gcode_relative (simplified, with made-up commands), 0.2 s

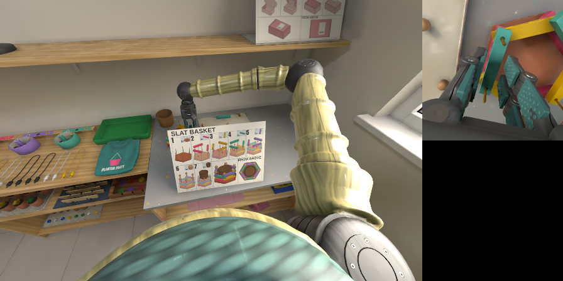R 760 -130 91, 0 1 -100, 17 99 0, 27. Base. Head -20 47. Camera 126 -28 655, 64 -23 -73, -34 -94 0

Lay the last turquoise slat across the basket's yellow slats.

G91 G1 X4.4 Y-9.9 Z27.6 A0.0 B0.0 C3.5 S27.4
